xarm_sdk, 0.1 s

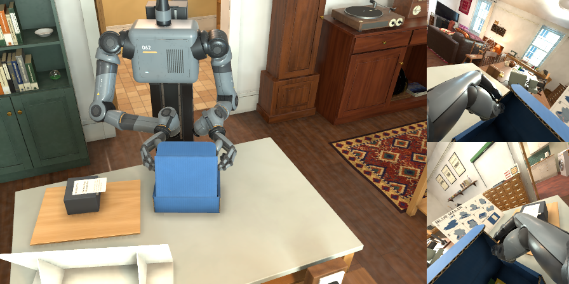R 578 10 957, 84 35 -41, 39 -92 2, 1, tips 17 38 123, 24 56 126, 6 54 125, -13 55 120. L 583 228 958, 83 -37 -42, -41 -91 -2, 0, tips 17 -37 123, 24 -55 125, 6 -53 123, -14 -43 56. Base. Camera 1665 204 1829, -81 0 -58, 0 100 1
right.set_servo_cartesian([578.0, 9.9, 957.3, 177.7, -65.7, 25.0])
right.set_gripper_position(9)
right.move_thumb(17.4, 37.7, 122.7)
right.move_index(24.3, 56.4, 125.7)
right.move_middle(5.6, 53.9, 124.6)
right.move_ring(-13.3, 55.0, 120.0)
left.set_servo_cartesian([582.6, 228.1, 957.7, -177.0, -65.0, -27.1])
left.set_gripper_position(2)
left.move_thumb(17.2, -37.2, 122.9)
left.move_index(24.2, -55.1, 125.4)
left.move_middle(5.6, -52.8, 123.3)
left.move_ring(-13.5, -42.6, 56.3)
base.move(0.0, 0.0, 0.0)

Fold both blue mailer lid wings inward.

right.set_servo_cartesian([567.9, 14.9, 941.1, 178.6, -65.1, 25.4])
right.set_gripper_position(0)
right.move_thumb(18.4, 47.7, 119.7)
right.move_index(23.3, 41.4, 120.7)
right.move_middle(5.6, 50.9, 123.2)
right.move_ring(-13.5, 54.9, 120.0)
left.set_servo_cartesian([573.2, 222.3, 939.5, -178.5, -64.4, -26.8])
left.set_gripper_position(0)
left.move_thumb(18.0, -49.0, 119.1)
left.move_index(22.9, -42.4, 120.6)
left.move_middle(5.6, -47.0, 120.3)
left.move_ring(-13.4, -42.6, 56.2)
